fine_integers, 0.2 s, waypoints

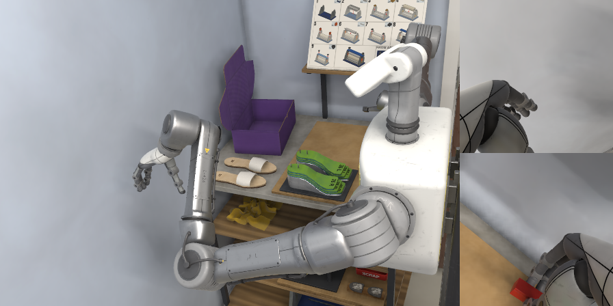R 193 -896 54, -1 -16 -99, 2 -99 16, 13, tips 16 35 134, 25 64 136, 7 64 135, -11 58 131. L 674 36 353, 0 0 -100, -100 0 0, 104, tips 9 10 133, 25 -112 135, 6 -113 135, -11 -113 131. Base. Camera -33 951 1119, 40 -75 -52, -91 -38 -14
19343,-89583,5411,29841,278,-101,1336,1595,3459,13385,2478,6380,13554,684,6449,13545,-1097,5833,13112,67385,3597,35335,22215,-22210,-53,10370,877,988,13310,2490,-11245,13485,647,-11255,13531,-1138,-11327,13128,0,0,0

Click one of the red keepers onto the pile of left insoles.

21027,-87660,6073,30126,172,-32,51,1651,4707,13019,2355,5526,13268,647,5940,13339,-1099,5895,13111,67336,3507,35377,22214,-22217,-25,10370,877,988,13310,2490,-11246,13485,647,-11255,13531,-1138,-11327,13128,-14,-7,4
